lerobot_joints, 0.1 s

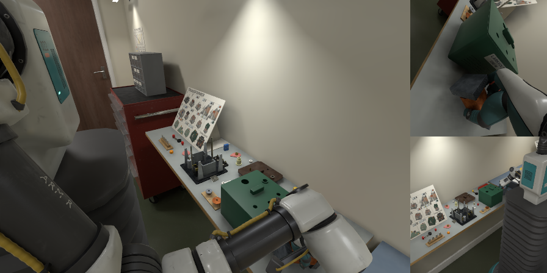R joints 14 13 87 47 -78 -86, 499 -229 847, 32 -6 -95, 20 98 0, 29, tips 24 17 124, 17 77 125, 7 44 63, -10 41 57, -21 41 52. Torso joints 455. Base. Camera 168 -419 1333, 35 82 -44, 91 -41 -3
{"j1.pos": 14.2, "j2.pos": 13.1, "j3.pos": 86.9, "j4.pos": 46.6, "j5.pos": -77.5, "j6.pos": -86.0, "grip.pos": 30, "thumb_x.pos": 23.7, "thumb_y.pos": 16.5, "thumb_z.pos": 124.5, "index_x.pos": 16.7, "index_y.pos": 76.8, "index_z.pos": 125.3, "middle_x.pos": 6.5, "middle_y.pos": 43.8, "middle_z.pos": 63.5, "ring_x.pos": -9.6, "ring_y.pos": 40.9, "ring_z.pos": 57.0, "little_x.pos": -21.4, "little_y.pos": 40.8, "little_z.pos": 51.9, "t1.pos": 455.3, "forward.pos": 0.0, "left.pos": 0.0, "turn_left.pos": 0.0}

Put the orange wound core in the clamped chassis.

{"j1.pos": 14.0, "j2.pos": 13.6, "j3.pos": 89.3, "j4.pos": 46.8, "j5.pos": -78.8, "j6.pos": -84.5, "grip.pos": 15, "thumb_x.pos": 21.3, "thumb_y.pos": 57.3, "thumb_z.pos": 110.6, "index_x.pos": 20.4, "index_y.pos": 36.1, "index_z.pos": 110.3, "middle_x.pos": 6.5, "middle_y.pos": 44.5, "middle_z.pos": 63.4, "ring_x.pos": -10.4, "ring_y.pos": 41.3, "ring_z.pos": 56.3, "little_x.pos": -21.2, "little_y.pos": 41.1, "little_z.pos": 50.9, "t1.pos": 455.7, "forward.pos": -0.1, "left.pos": 0.0, "turn_left.pos": 0.0}
